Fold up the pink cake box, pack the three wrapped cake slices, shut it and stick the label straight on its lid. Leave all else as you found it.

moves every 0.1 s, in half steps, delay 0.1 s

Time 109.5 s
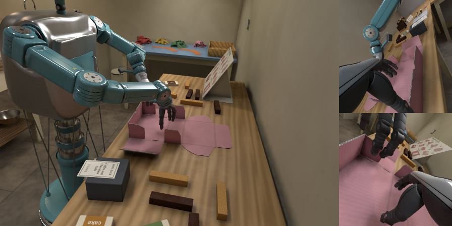C527 R503630485499600497543503590072t515506624i521592625m504594625e439566418 L477615513507599488457514589088t515512623i521412625m504406626e456575614

R451438413506474499500t500506500i500489500m500488500e453476416 L537478561498556500500i500505500m500512500
R448446403510474498500t500504500i500499500m500499500e441484415 L540486566496546501500t500499500i500501500m500502500
R445458398514476499500t501518498i500493499m500497499e432494422 L541496570494538501500t500488503i500506499m500501499
R446464396516478498500t500502500i500497500m500496500e430498430 L541502570494532501500t500494502i500502500m500503500
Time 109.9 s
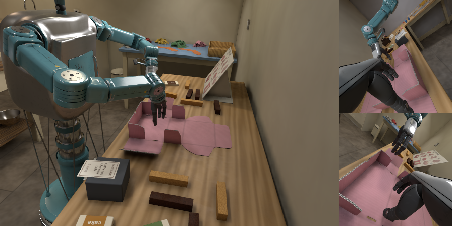C527 R492617466501600502526498597055t515514624i521583625m504584625e427562401 L484611526501599485493515599078t515511623i521419625m504416626e454564622

R451476397516484498500t501509499i500490499m500493499e428500441 L537506571496526499500t500491501m500505500
R457490397514490499500t499493501i500500501m500496500e433502452 L532510573496520499500t500491499
R463502398514494499500i500501500e440504463 L530514575496514501500m500502500
R469516403514498499500e448506471 L529522571496510501500t500492499
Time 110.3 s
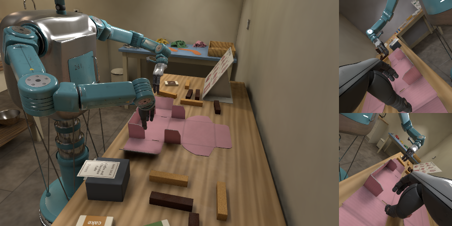C527 R482613445503599513516486598043t515520624i521576625m504579625e413562390 L492612542498598481510519598063t515499625i521421625m504420625e450563626

R476534424512500499500t500497500 L524538556496508501500t500490500
R484550448510500500500 L515554538494506501500t500490500i500506499m500504499
R493562477510500500500 L508564515492502500500t501476498i500516497m500509498
R498566499508500498500 L502566500494500499500t500498500i500499500m500499500
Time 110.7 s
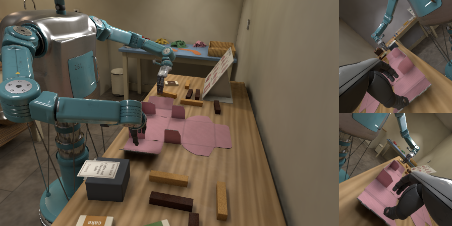C527 R478621431504597523515477596048t515515624i521578625m504579625e408567389 L496621552496597477515523596049t515488624i521424625m504423625e449567625

R500562508506500499500 L499562494494500501500t500501500m500497501
R501552506504500499500 L499550494
R501532506 L499530494498500500500t500503500
hold
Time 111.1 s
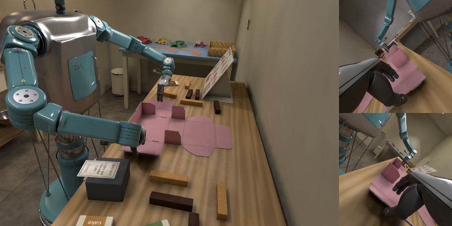C527 R478633432504596527515473595049t515515624i521578625m504579625e409573392 L496633551495596473515527595048t515485624i521422625m504422625e449573623

R500500500500500500500
L500500500t500499500
Lt500499500
hold
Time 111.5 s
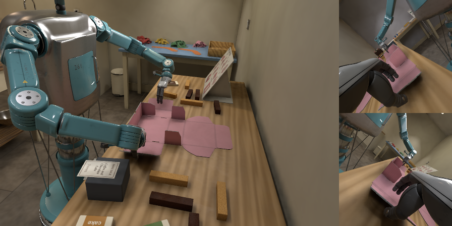C527 R478633432504596527514472595049t515515624i521578625m504579625e409573392 L496633551496596473515527595048t515485624i521421625m504422626e449573623

hold
R500498500 L500498500
hold
L500498500
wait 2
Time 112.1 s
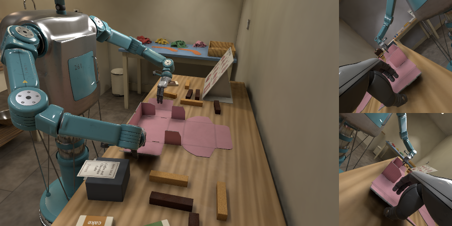C527 R478633432504596527514473595049t515515624i521578625m504579625e409573392 L496633551496596473515527595048t515485624i521421625m504422626e449573623

hold
R506498515502500500500 L496498476498500500500
R509496531504500499500 L493496452496498501500
R511496538504498499500 L492496438496498499500
R510496541504498499500e514500509 L492496438496500499500e516508480
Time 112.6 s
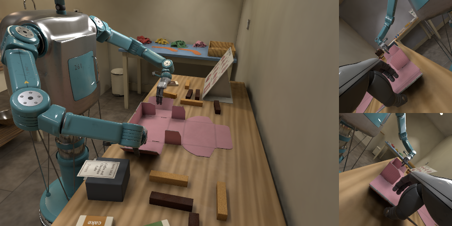C527 R479632437504596529514471595049t515514624i521578625m504579625e410574393 L495632542496596471514529595049t515485624i521421625m504422626e450575620

R510498543500500500500 L493498444500500500500e518504479
R508498541494500501500 L495498452504500499500e518502481
R504484534496500501500 L494484466
R504464526502500500500t500503500 L494464475498500500500
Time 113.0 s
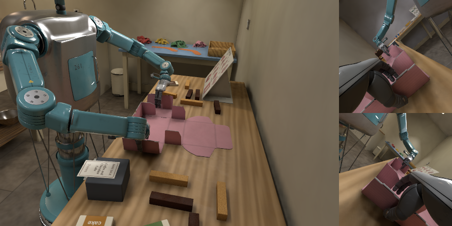C527 R481631445504596527514472595053t515510624i521578625m504579625e413573394 L494631533496596472514528595053t515490624i521421625m504422626e453575617

R504448524508500498500t500506500 L496450474492500502500t500494500
R505442530514500499500t500508500 L495442468488500503500t501493500
R505442540518500498500t501509500 L494440458484500504500t501492500
R506444550518500498500 L492444450482500502500t501491500
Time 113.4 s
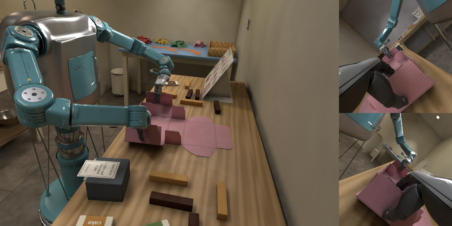C527 R482619452505594535514465593051t515512624i521578625m504579625e413571393 L493619526495594466513535593052t515488624i521421625m504422626e455573617

R508452558518500498500t501508500e512498505 L490452443480500503500
R510460561518500498500 L490462441482500502500t501493500
R508474560514500499500 L492474440486500503500e516508474
R508486558510500498500 L492486442490500502500
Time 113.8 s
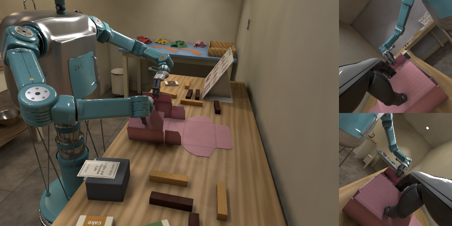C527 R484611464506589545513454588045t516518625i521578625m504579625e416571395 L491611513493589455513546588045t516482625i521421625m504422626e457575612

R509494553508500498500t500501499 L491492447492500500500t500499500
R507496548508500498500 L493496452492500500500
R505496530t500499500 L495498472t499501499
Rt500499500 Lt499501499
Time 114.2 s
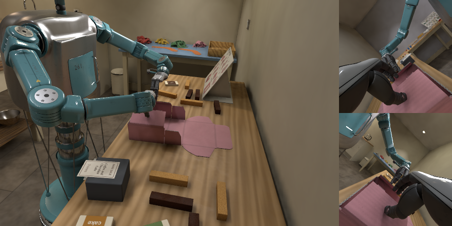C527 R485609474507587549512450586045t516518624i521578625m504579625e418574399 L489609504493587451513550586045t516482625i521421625m504422626e460577607

Rt499498500 L500502498t499502499
R500502500t499498500
Lt500502500
Rt499498500 Lt500502501
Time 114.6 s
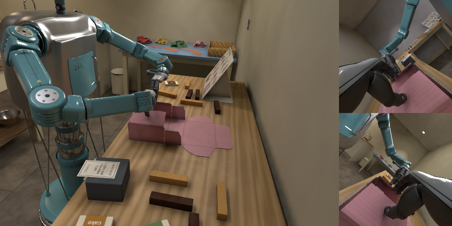C527 R485609474508587549512450586046t515517624i521578625m504579625e418574399 L489609503493587450513550586046t515483624i521421625m504422626e460577607

Rt499497500 Lt500503501
R501488496490500502500t499491500i500505500m500505500 L503488505510500500500t500496501i500505500m500505500
R499464488470500505500t499484500i500511500m500511500 L509464512530500497500
R497446488458500506500t500478499i500516500m500516500 L520446514542500494500i500505500m500505500
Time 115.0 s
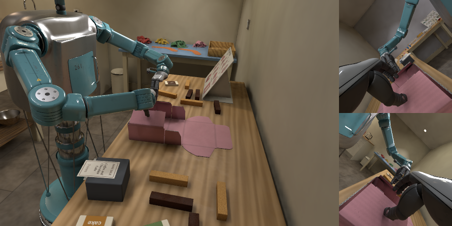C527 R485606473506591541513459590059t514509624i521583625m504583625e420569397 L490606505494591459513541590042t515482625i521425625m504425626e463572607

R499446496460500505500t501475497i500517500m500518500e532418496 L531444511539500493500t500495500i500505500m500505500
R503470505468502504500t501475494i500517499m500518500 L541464507533500492500t500496499i500503499m500502499
R510506514477508499500t501489498 L547496509529498491500t500493498i500504499m500503499
R515538521480514494500t500500501i500506499 L557524513528498489500t500492498i500505499m500503499
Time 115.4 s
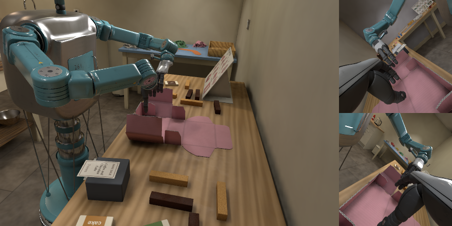C527 R486601473505598517516482597096t515481620i521605625m504604625e426556398 L498599508499599484514516598032t516476624i521429625m504429625e470561601

R521554526480518492500t500506503 L570536516534498486500t500500501i500500501m500501501e524476455
R523562529477518491500t500506502 L576542519537498483500t500498500i500501500m500501500e526474446
R524568531477518491500 L576544519537498483500t501489498i500507499m500504499
R525570529482514492500 L561544514528498487500t500502500i500499500m500499500
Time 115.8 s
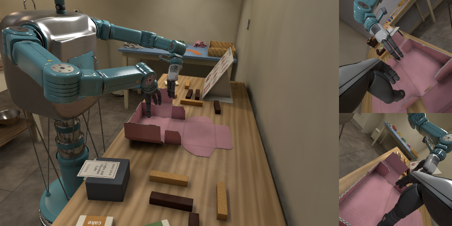C527 R491614478511599500528497596096t515487623i521606624m504606625e431557404 L514608513510599510513489599024t516471623i521433625m504431625e475557590

R524572523491508496500 L538542505
R521566518 L520538499503500497500i500495501m500497501
R518556514e513526528 L512532497
R513536509 L508520498
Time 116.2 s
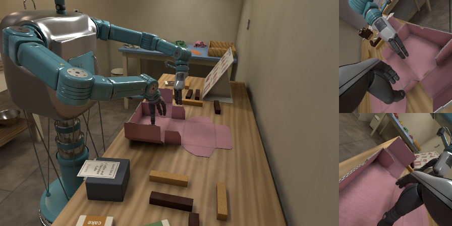C527 R495627482513599495532500595096t515488623i521606624m504606625e435563411 L521616514513598516512483598030t515475624i521430625m504430625e476559584

R505516503
hold
hold
R500500500
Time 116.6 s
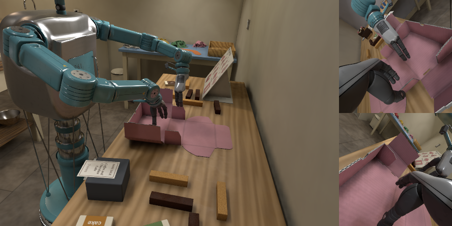C527 R496629482513599495532500595096t515488623i521606624m504606625e436563412 L521617514513598516512483598031t515476624i521430625m504430625e476560584

R503510503 L502508500
R508526506 L504520499499500496500
R510536508 L504530499499500494500
R510538506 L504534499
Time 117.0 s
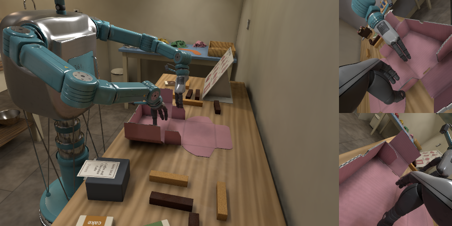C527 R497634483513599495532500595096t515488623i521606624m504606625e436566414 L522621514515598515512483598031t515476624i521430625m504430625e475561584

R507534504 L504536499500500498500
R506530501 L503532497
R504522499 L501524498
hold
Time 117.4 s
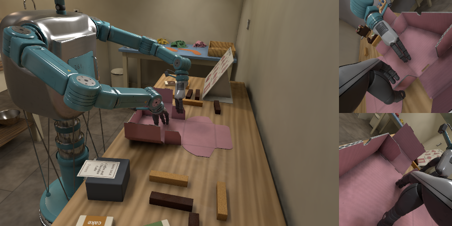C527 R499639484514599497532499595096t515488623i521606624m505605624e436570417 L522627513516598515512483598031t515476624i521430625m504430625e475565582

Rm499501501
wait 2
Rm499502501
hold
Rm498502501 L504502501
Ri501500500m498503501
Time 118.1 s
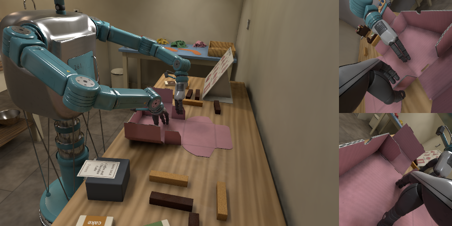C527 R499639484514599498531498595096t515487623i521606624m505605625e436570417 L522628513516598515512483598031t515476624i521430625m504430625e475565582

Rt500501500
hold
Ri500501500
Rt500500499 Lt500498500i500502500m500503500
Rt499498499 Lt500496500i500504500m500505500
Rt499497498 Li500504500m500505500
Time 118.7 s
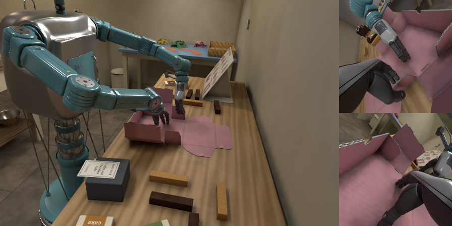C527 R499639484514599498532498595096t515488622i521606624m504607625e436570417 L522628513516598515512483598029t515475624i521431625m504431625e475565582

Rt499496498 Lt500496500i500504500m500505500
Rt500498499i499501500 Li500504500m500505500
R500514498t501502502 Lt500497500i500504500m500505500
Lt500497500i500504500m500505500
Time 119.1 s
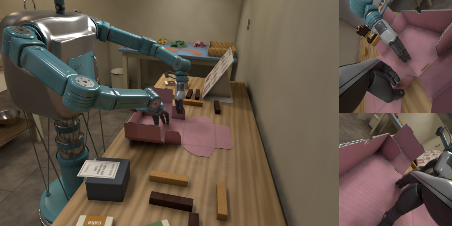C527 R499639484514599498531497595096t515484620i521606624m504607625e436570417 L522628513516598515512483598019t516471624i521436625m504437625e475565582

Rt501503502 Lt500497500i500505500m500505500
Ri501500500 Lt500497500i500505500m500505500
Rt500503501 Lt499497500i500505500m500505500
Ri501501500 Lt499497500i500505500m500505500
